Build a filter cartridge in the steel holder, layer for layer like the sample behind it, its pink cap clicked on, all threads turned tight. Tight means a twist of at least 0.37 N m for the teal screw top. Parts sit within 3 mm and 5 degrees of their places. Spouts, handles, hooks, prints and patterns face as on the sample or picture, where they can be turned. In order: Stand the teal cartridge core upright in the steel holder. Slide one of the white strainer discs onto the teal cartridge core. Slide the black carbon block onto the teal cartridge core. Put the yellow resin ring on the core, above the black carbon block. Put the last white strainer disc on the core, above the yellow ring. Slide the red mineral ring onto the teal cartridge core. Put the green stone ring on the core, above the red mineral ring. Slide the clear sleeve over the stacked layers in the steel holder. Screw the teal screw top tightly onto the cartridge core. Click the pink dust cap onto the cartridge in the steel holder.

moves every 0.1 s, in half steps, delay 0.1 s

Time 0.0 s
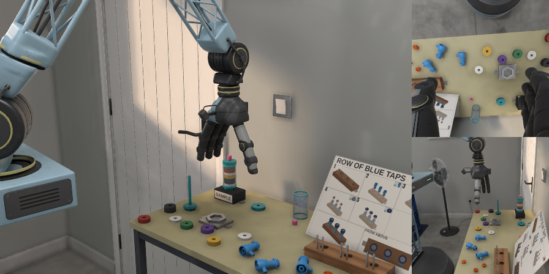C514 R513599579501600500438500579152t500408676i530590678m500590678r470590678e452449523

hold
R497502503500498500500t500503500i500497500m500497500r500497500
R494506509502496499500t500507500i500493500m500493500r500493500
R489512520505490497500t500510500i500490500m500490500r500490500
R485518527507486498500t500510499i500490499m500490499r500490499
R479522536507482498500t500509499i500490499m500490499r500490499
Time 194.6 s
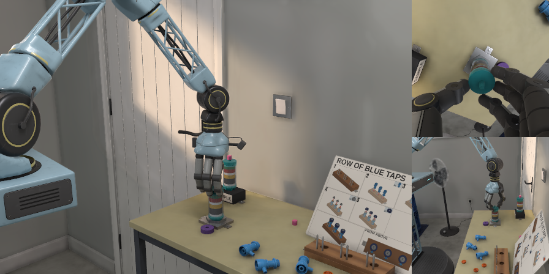C514 R502632616499600497470497405038t500471675i530527677m500533678r470506675e433475592

Rt500526490i500482495m500480495r500492498
Rt500525490m500479494r500496499
Ri500481494r500498500
Rt500524491i500480494m500478494
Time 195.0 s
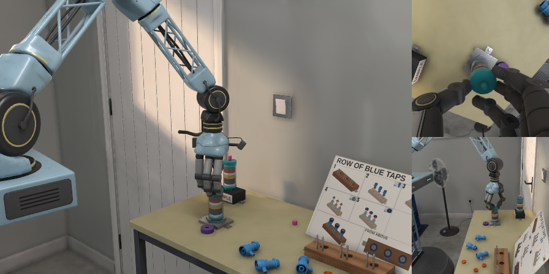C514 R502632616499600497470496405037t500474674i530528678m500534678r470494671e433475592

hold
R500498500500504500500
R500498502500514500500
R501498502500522500500
R501500502500526500500
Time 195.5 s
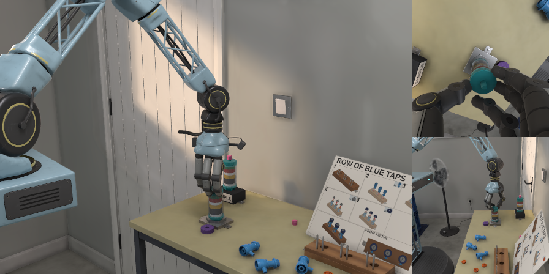C514 R502632616499600497464496407037t500474674i530528678m500534678r470494671e433475592

R502500500500520500500
R500500500500512500500
R500500500
hold
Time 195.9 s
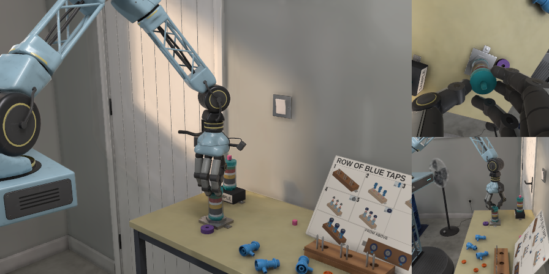C514 R502632616498600496456496410038t500473674i530527678m500535678r470494671e432476594

hold
Rt500513496i500491498m500488498
Rt500499500i500499500m500499500
Ri500501500m500501500r500501500
hold
Rt500500499i500501500r500502501
Ri500501500m500500499r500502500
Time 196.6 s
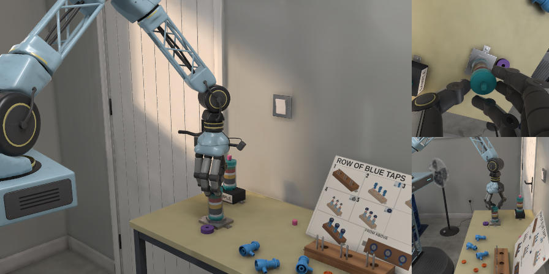C514 R502632616498600497455496411043t500471675i530528678m500537679r470495671e432476594

Rt500498500i500503500m500502500r500504501
R500500500500502500500t500493501i500508500m500506500r500513503
Rt500490501i500509500m500506500r500520505
Rt500492501i500506500m500503500r500522505
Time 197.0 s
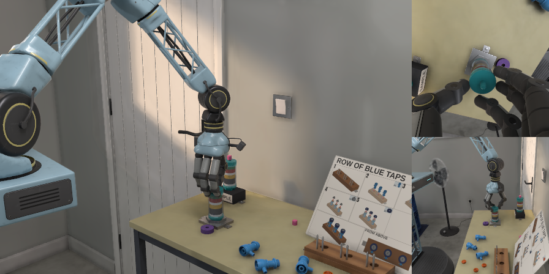C514 R502632616498600497454496411052t500466675i530535678m500541678r470507674e432476594

Rt500497501i500501500m500499500r500520503
Rt500501501i500497500m500497500r500517502
Rt500497500i500501500m500502500r500518501
Rt500494500i500505500m500506500r500516501
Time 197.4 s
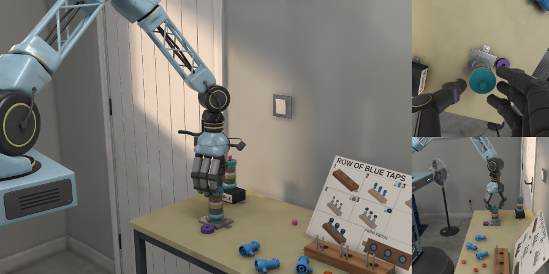C514 R502632616498600497454496411055t500462676i530536678m500541678r470530678e432476594

Rt500490500i500509500m500510500r500515500
Rt500491500i500509500m500509500r500511500
Rm500505500r500507500
Rm500501500
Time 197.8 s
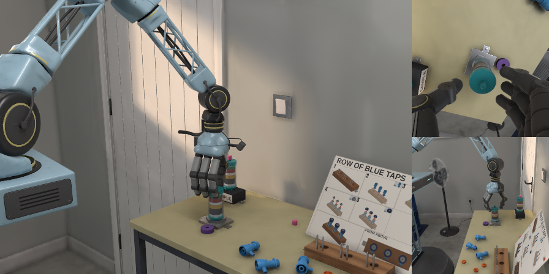C514 R502632616498600497454496411073t500454676i530544678m500550679r470544678e432476594

Rm500499500
Rm500498500
Rm500497500
Rm500497500
Rm500497500
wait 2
R500486500500492500500t500504500i500496500m500497500r500496500
R500474500500486500500t500507500i500493500m500494500r500493500
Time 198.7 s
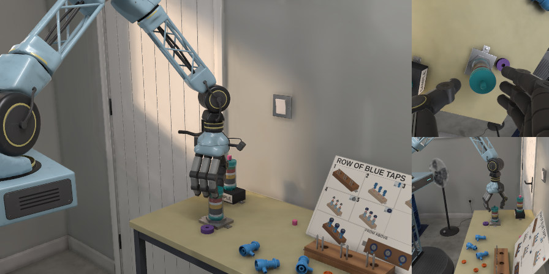C514 R502632616498600497454496411072t500452676i530546678m500547679r470546678e432476594

R500462500500480500500t500510500i500490500m500491500r500490500
R502458499500476500500t500512500i500489500m500489500r500489500
R504450499500468500500t500512500i500488500m500488500r500488500
R507444498500464500500t500511500i500495500m500488500r500494500
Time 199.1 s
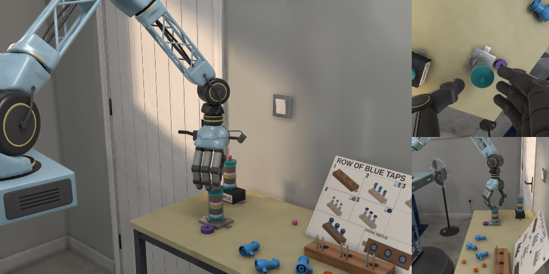C514 R502626617499600496465496406055t500460676i530537678m500539679r470537678e430472591

R509442498500462500500t500505500i500495500m500494500r500494500
R513444499500462500500t500501500i500499500m500499500r500498500
R517446498502460500500t500505499i500495499m500497499r500495499
R524450495502460500500t500502500i500499500m500498500r500499500
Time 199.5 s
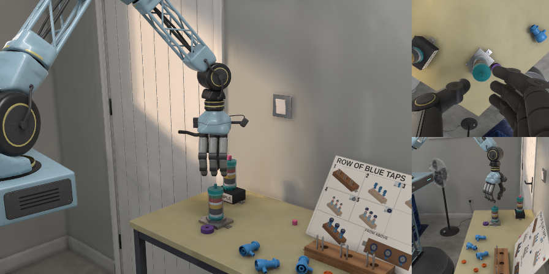C514 R504614616500600496490496401036t500469676i530530678m500529679r470528678e429465584

R532456495500460500500t500503499m500497499r500498499
R536464494500462500500t500499500i500499500m500499500r500501500
R542476496500462500500t500499500i500499500
R547486493500460500500r500501500
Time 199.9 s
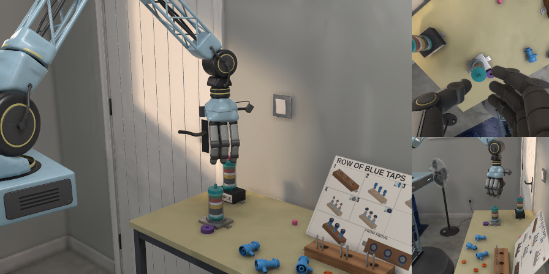C514 R511605615501600497521497402032t500471675i530528678m500527678r470527678e432461577

R549498491500460500500
R547506493500460500500
R547512493502462500500
R547516495502462500500
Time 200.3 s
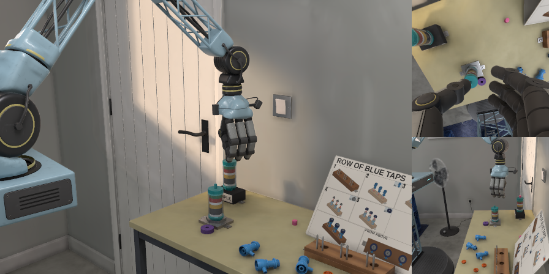C514 R519604614502600497545497411032t500471675i530527678m500527678r470527678e438463575

R543522492502460500500
R543524494500460500500
R541526493500462500500
R540526495500462498500
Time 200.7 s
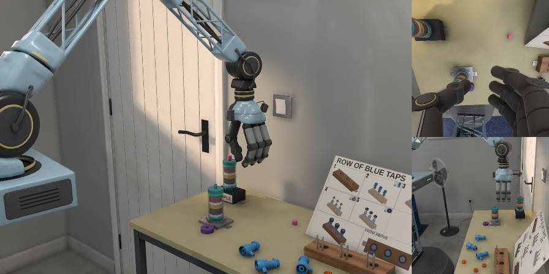C514 R528608613502600498567497426032t500471675i530527678m500527678r470527678e447467573

R539530493502460499500
R539528493502460500500
R537532492502462500500
R538534495500462500500
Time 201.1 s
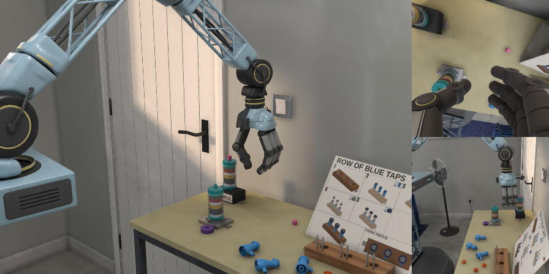C514 R537614611503600499587497450032t500471675i530527678m500527678r470527678e458473570

R534534494500460500500
R536534494500460500500
R536536494502460500500
R536538496502462500500
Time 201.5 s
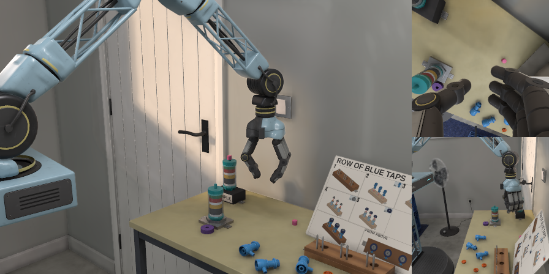C514 R544621610503600499597497476032t500471675i530527678m500527678r470527678e466479568

R537540492500462500500
R536540494500462498500
R536542494500460498500
R538544495502460500500
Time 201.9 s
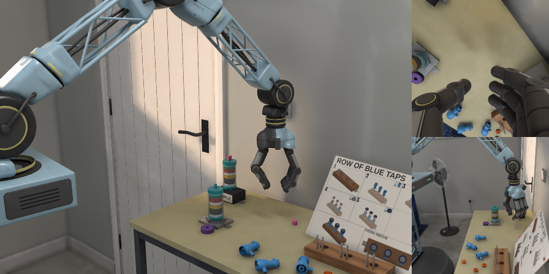C514 R552629609503600500600497503032t500471675i530527678m500527678r470527678e475487565

R538548495502460500500
R537548492500462500500
R534546494500464500500
R532546495500470500500
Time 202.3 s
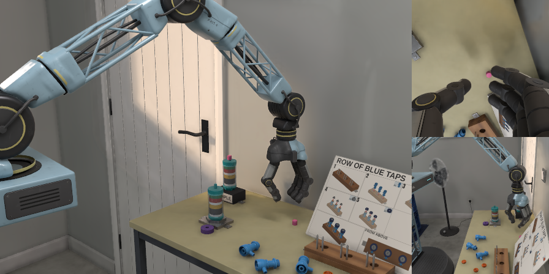C514 R558638608502600501596498527032t500471675i530527678m500527678r470527678e481494563

R528542496500482500500
R519534498
R510520500
R502508499502500499500
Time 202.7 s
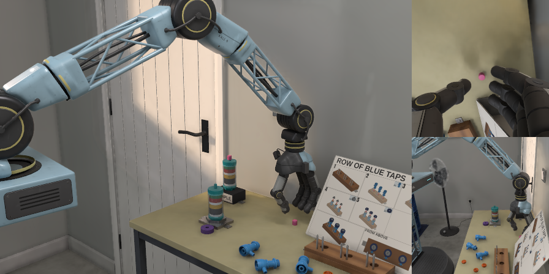C514 R564646608502600501591498541032t500471675i530527678m500527678r470527678e487503561

hold
hold
R500500500
R500506500
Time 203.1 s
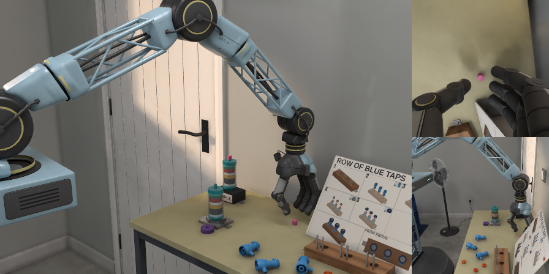C514 R564647608502600502591497541032t500471675i530527678m500527678r470527678e488503561

R500516500
R500526500
R500536500
R500536500t500503500i500497500m500496500r500497500
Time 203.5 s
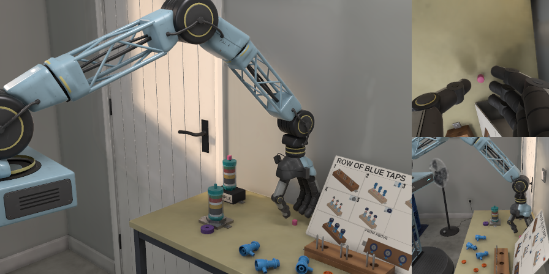C514 R564650608502600502591497541032t500471675i530527678m500527678r470527678e488505561

R498532500t500504500i500495500m500495500r500496500
R500518500r500496500
Rt500499500i500501500m500499500r500501500
R500502500t500503500i500499500m500498500r500499500
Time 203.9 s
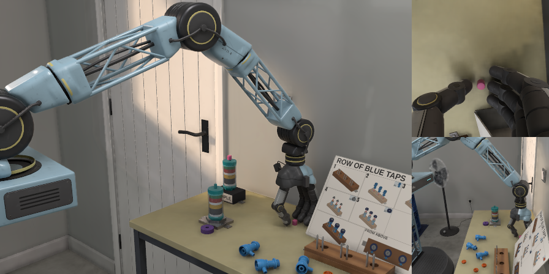C514 R564656608502600502591497541025t500474675i530523678m500522678r470524678e490509562

Rt500504499i500498499m500498499r500498499
Rt500505498m500497499
Rt500505499i500497500r500497500
Ri500498500m500498500
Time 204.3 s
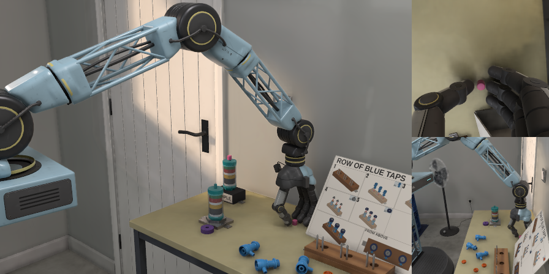C514 R565656608502600502591497541020t500477674i530522677m500520677r470522677e490510562

hold
Rt500497502i500500501m500501501r500501501
Rt500500502i500497501m500498501r500497501
Rt500502501i500496500m500496500r500496500
Rt500503501i500495500m500495500r500495500
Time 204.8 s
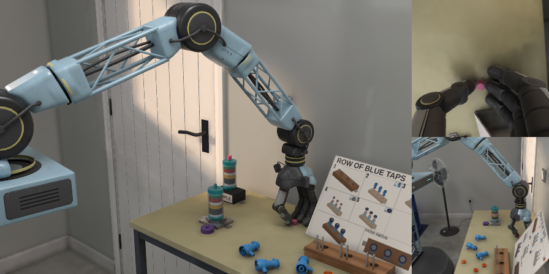C514 R565656608502600502591497541017t500479675i530520678m500519678r470521678e490510562

Rt500504500i500495500m500495500r500494500
Rt500499500i500495500m500500499r500495500
Ri500495500m500500499r500495500
Rt500499500i500495500r500494500
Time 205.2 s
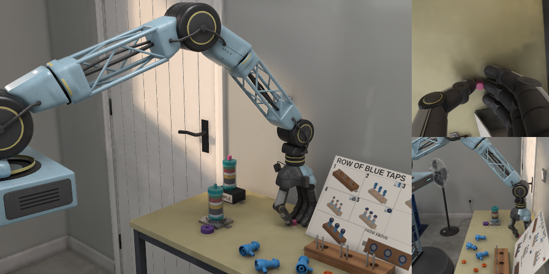C514 R564656608502600502591497541013t500480676i530514678m500516678r470514678e490510562

Ri500495500r500495500
Ri500495500m500501500r500494500
Rt500503499i500499499m500499500r500500499
Rt500506498i500499498m500497499r500500498
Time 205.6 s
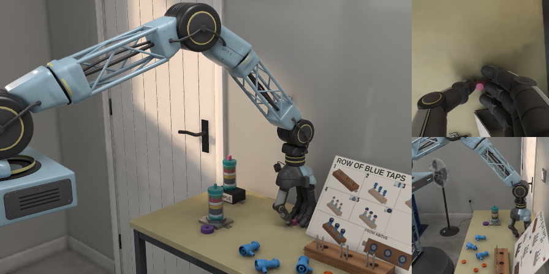C514 R564656608502600502591497541015t500479676i530508678m500517678r470508678e490510562

Rt500507498i500499499m500496499r500499499
Rm500496499
Rt500504499m500495499
hold
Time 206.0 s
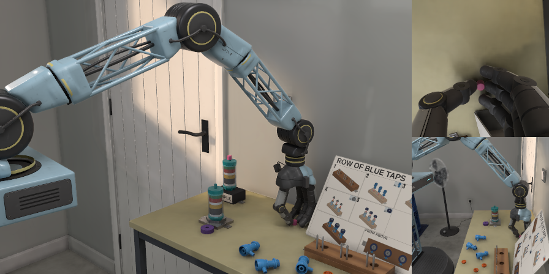C514 R564656608502600502591497541011t500483675i530507677m500517678r470507677e490510562

hold
R496486499
R489470502m500494498
R472446504
R453432507498498500500
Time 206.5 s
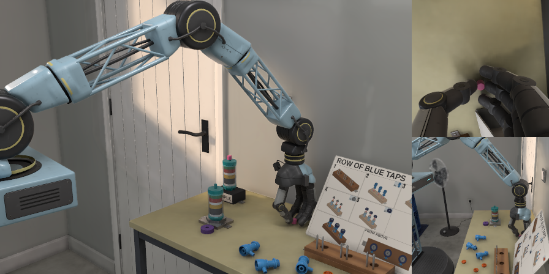C514 R563652608502600502591497541011t500482675i530507677m500517678r470507677e488504562

R430426508498496500500
R413428510
R403434510500496502500
R399440511500496502500
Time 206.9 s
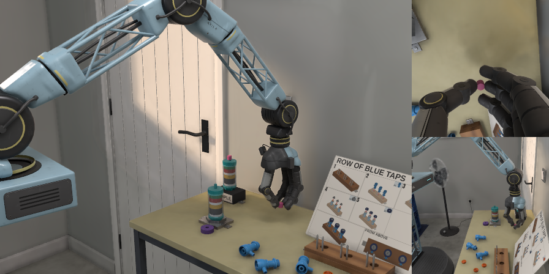C514 R551640609503600501591497542011t500482675i530507677m500517678r470507677e480491562

R396446512500496502500
R392448513500496502500
R390452513
R392458513500496502500
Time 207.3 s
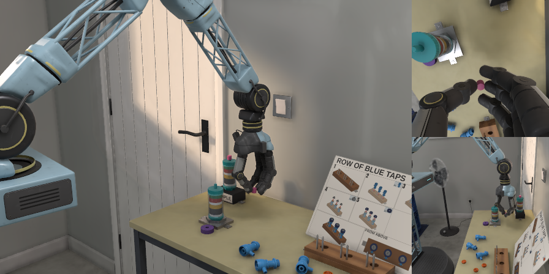C514 R528627612503600502589497545011t500482675i530507677m500517678r470507677e463472562

R396466512
R407474510
R430486508
R453498505
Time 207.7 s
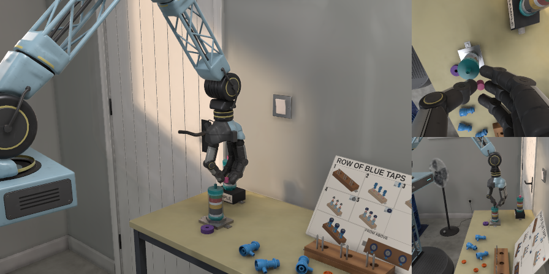C514 R509622613503600502589497546011t500482675i530507677m500517678r470507677e453464562

R479504503
R494502501
hold
hold
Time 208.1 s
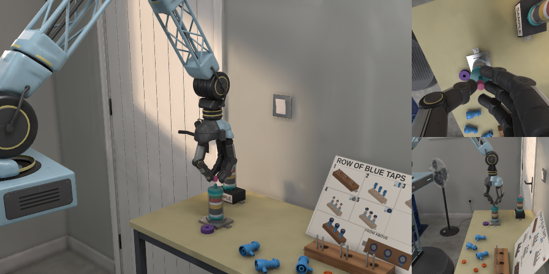C514 R503621614502600502589497546011t500482675i530507677m500517678r470507677e450462563

R500508500
R500514500500498500500
R500518500
R500518500
